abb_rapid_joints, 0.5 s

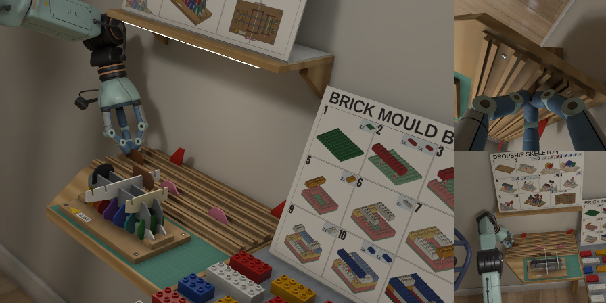R joints -37 31 69 -34 76 19, 546 256 799, 20 -37 -91, 88 48 0, 0, tips 0 -8 145, 4 5 144, -6 5 144. Torso joints 23. Base. Camera 338 -958 1322, 31 87 -39, 95 -29 10
MoveAbsJ [-37.5,30.8,68.7,-34.2,75.8,18.5], vmax, fine, tool0;
g_MoveTo 0.0;
Set_thumb [0.0,-7.9,145.4];
Set_index [4.3,4.7,144.4];
Set_middle [-5.5,4.6,144.4];
Set_torso [22.7];
Set_base [0.0,0.0,0.0];

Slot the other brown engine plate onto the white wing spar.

MoveAbsJ [-37.3,25.7,74.5,-35.5,71.8,21.1], vmax, fine, tool0;
g_MoveTo 41.0;
Set_thumb [0.0,22.0,122.5];
Set_index [-28.4,-16.5,109.5];
Set_middle [26.4,-15.5,110.6];
Set_base [-0.1,0.1,0.0];
